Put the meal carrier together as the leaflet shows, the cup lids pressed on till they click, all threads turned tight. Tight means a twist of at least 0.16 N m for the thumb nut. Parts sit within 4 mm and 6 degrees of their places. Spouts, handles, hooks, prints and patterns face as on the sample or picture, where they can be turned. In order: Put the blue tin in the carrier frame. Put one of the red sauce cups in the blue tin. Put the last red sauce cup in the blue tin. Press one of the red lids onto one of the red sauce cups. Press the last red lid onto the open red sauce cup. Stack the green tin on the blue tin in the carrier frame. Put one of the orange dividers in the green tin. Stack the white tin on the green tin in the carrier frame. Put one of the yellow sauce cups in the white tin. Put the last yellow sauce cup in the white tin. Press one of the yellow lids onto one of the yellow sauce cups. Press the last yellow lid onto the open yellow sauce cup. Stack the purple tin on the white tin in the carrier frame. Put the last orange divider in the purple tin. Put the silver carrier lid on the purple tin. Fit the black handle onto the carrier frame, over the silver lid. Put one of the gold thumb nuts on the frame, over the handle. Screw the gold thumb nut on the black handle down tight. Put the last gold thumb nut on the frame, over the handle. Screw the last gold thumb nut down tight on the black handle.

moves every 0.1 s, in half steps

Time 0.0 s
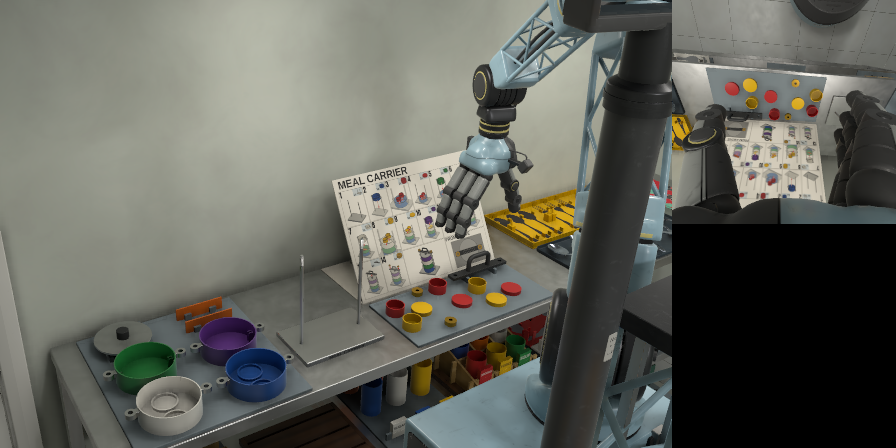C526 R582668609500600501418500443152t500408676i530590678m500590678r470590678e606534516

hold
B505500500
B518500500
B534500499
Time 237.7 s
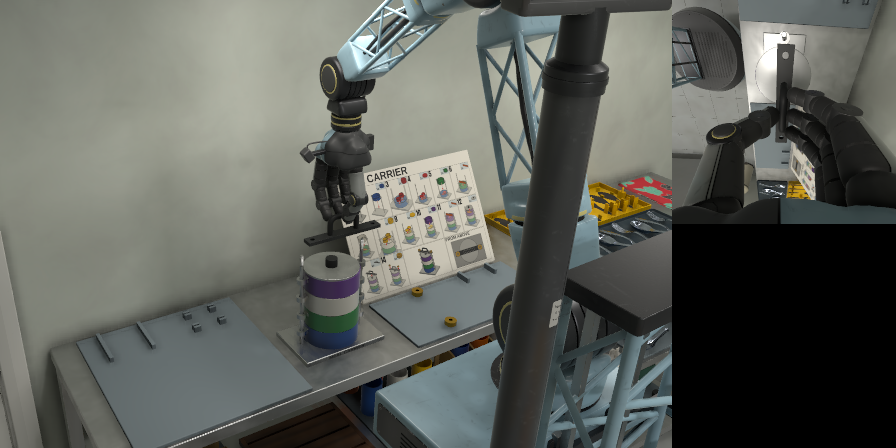C526 R507663600500600500446500584007t500482676i530512678m500513678r470513679e559531518

R493504493502498502500
R485508484
R480510477505500503500
R478512475507500503500
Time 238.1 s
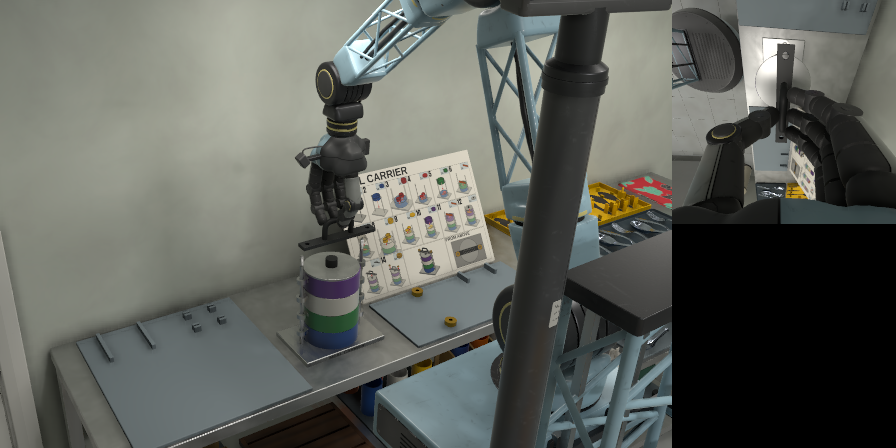C526 R504665597498600502445497584007t500482676i530512678m500513678r470513679e559531517

R485514482
R490516490502500502500
R496516499500500502500
R500512500
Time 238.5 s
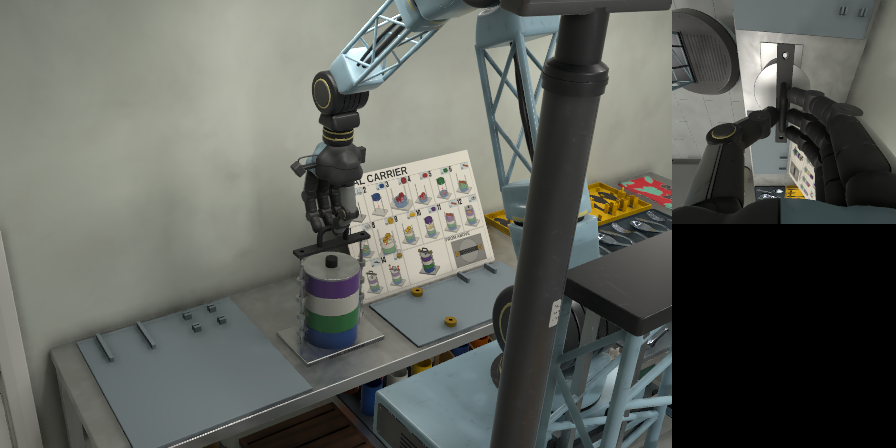C526 R502668595497600504445495583007t500482676i530512678m500513678r470513679e558531516

R502508500
R500508500
R500510500
R500508498
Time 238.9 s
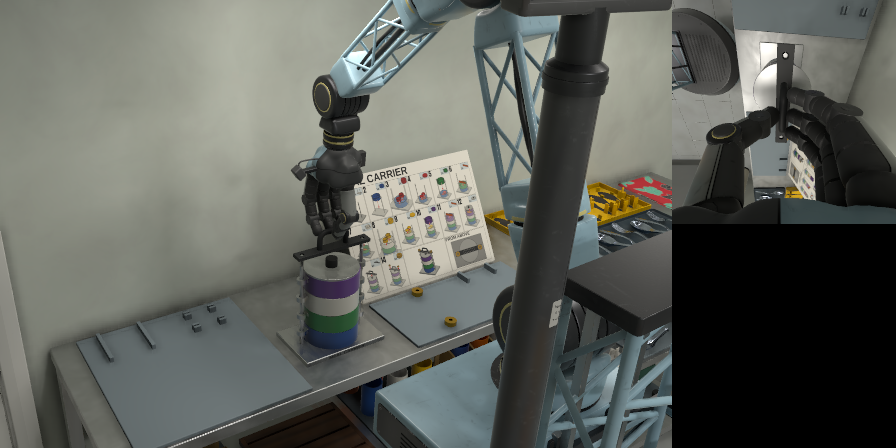C526 R502670595497600504445495583007t500482676i530512678m500513678r470513679e558531517

R500504498
hold
hold
R500510500
R502518500
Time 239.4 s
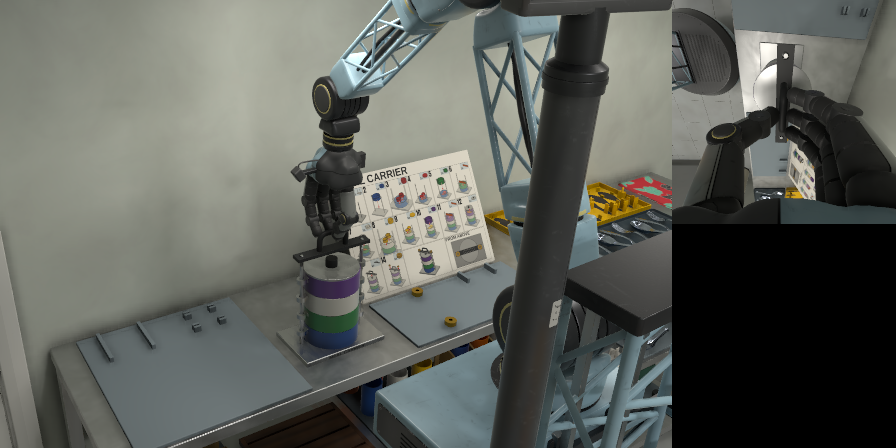C526 R502671595497600504445495583007t500482676i530512678m500513678r470513679e557531518

R502522500
R500516502
R500512500
R500510500
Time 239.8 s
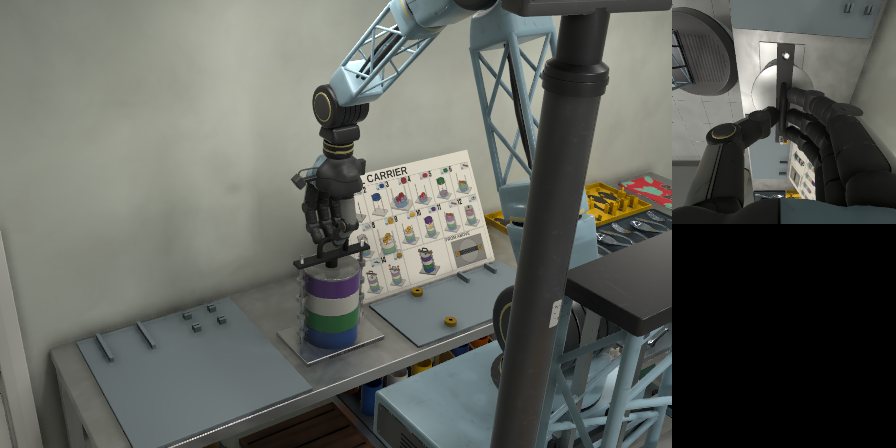C526 R502674595497600504445495583007t500482676i530512678m500513678r470513679e556532519

hold
hold
R500502500t500490500i500510500m500510500r500510500
Rt500483499i500508498m500508498r500508498
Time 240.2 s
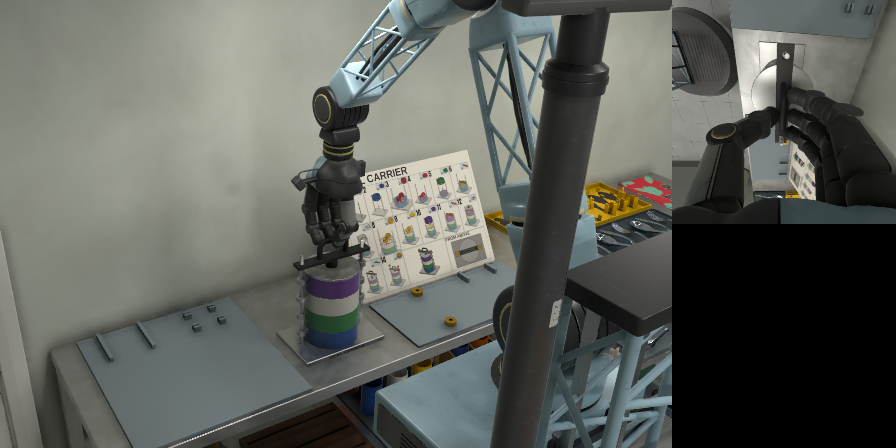C526 R502675595497600504445495583009t500482676i530514678m500514678r470514678e556532520

R500502500t500484498i500508498m500508498r500508498
Rt500493500i500511500m500511500r500511500
Rt500502500i500509501r500509501
R500500500t500506501m500506501
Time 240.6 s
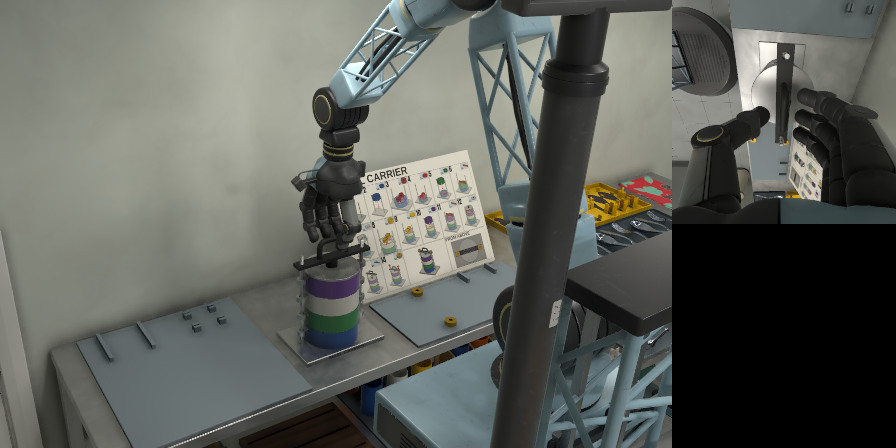C526 R502675595497600504445495583034t500469675i530527677m500527677r470527678e556532520

Rt500506501i500502501m500502501r500502501
hold
hold
hold
hold
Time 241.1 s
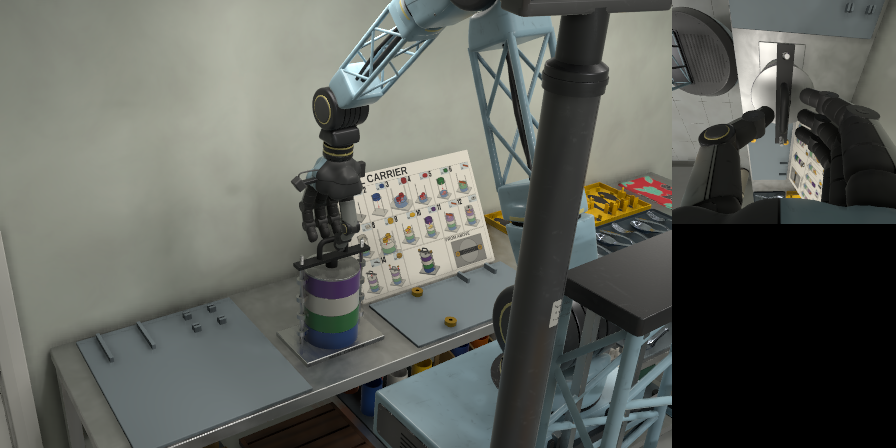C526 R502675595497600504445495583031t500475676i530529678m500529678r470529678e556532520

R502484500
R506468501
R523462504
R542468509
